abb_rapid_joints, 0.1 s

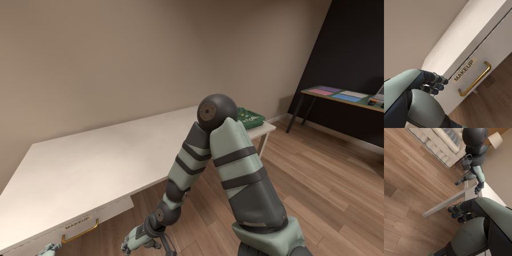R joints 136 19 21 140 -4 19 -60, 353 -63 870, 0 1 -100, 52 85 1, 81, tips 13 -11 103, 18 89 104, 4 89 106, -11 90 102. L joints 106 39 41 116 13 50 -47, 535 158 816, 30 -4 -95, -95 14 -30, 81, tips 12 11 103, 18 -89 104, 3 -89 105, -11 -90 102. Torso joints 685. Base. Head -43 32. Camera 120 -61 1441, 62 -58 -53, -68 -73 0
T_ROB_R: MoveAbsJ [136.3,18.6,21.2,139.7,-4.4,19.3,-60.4], vmax, fine, tool0;
T_ROB_R: g_MoveTo 80.6;
T_ROB_R: Set_thumb [12.8,-10.7,103.2];
T_ROB_R: Set_index [17.8,89.4,104.1];
T_ROB_R: Set_middle [3.5,89.2,105.5];
T_ROB_R: Set_ring [-10.8,89.9,102.3];
T_ROB_L: MoveAbsJ [105.6,39.1,40.7,116.5,13.1,50.3,-46.9], vmax, fine, tool0;
T_ROB_L: g_MoveTo 80.6;
T_ROB_L: Set_thumb [12.3,10.8,103.1];
T_ROB_L: Set_index [18.1,-89.3,103.9];
T_ROB_L: Set_middle [2.9,-89.1,104.8];
T_ROB_L: Set_ring [-10.8,-89.9,102.5];
Set_torso [685.1];
Set_base [0.0,0.0,0.0];
Set_head [-43.0,31.6];

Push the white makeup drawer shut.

Stop;
